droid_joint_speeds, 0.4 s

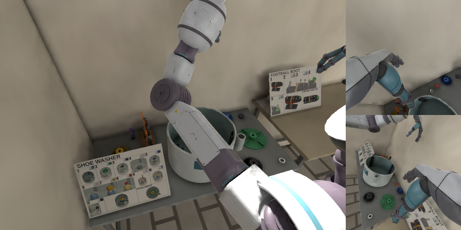R joints 61 109 -9 121 134 -62 -19, 488 -377 586, 6 13 -99, 71 70 13, 119, tips 21 -14 152, 34 130 154, 9 130 155. L joints 123 19 -46 79 52 -112 41, 820 71 700, 0 0 -100, -100 0 0, 119, tips 21 14 152, 34 -129 154, 9 -130 154. Torso joints 444. Base. Camera -14 474 1021, 72 -18 -67, -27 -96 -3

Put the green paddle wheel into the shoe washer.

[0.42, -0.28, -0.62, -0.04, -0.21, 0.03, -0.10, 0.00, 0.000, 0.000, 0.000, 0.000, 0.000, 0.000, 0.000, 0.000, 0.000, 0.00, 0.00, 0.00, 0.00, 0.00, 0.00, 0.00, 0.00, 0.000, 0.000, 0.000, 0.000, 0.000, 0.000, 0.000, 0.000, 0.000, 0.002, 0.000, 0.000, 0.000]
